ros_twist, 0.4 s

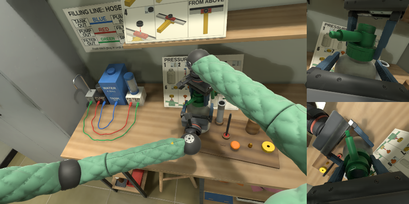R 826 -315 222, 1 0 -100, 56 83 0, 72. L 822 -314 183, 100 -1 0, -1 -100 0, 106. Base. Camera 276 -404 842, 59 35 -73, 31 -93 -19

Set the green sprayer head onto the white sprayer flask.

right_twist: {linear: {x: -0.002, y: 0.000, z: -0.001}, angular: {x: 0.01, y: 0.00, z: 0.47}}
right_gripper: {position: 0.062}
left_twist: {linear: {x: 0.001, y: 0.001, z: 0.007}, angular: {x: -0.01, y: 0.00, z: -0.01}}
left_gripper: {position: 0.110}
cmd_vel: {linear: {x: 0.000, y: 0.000}, angular: {z: 0.000}}
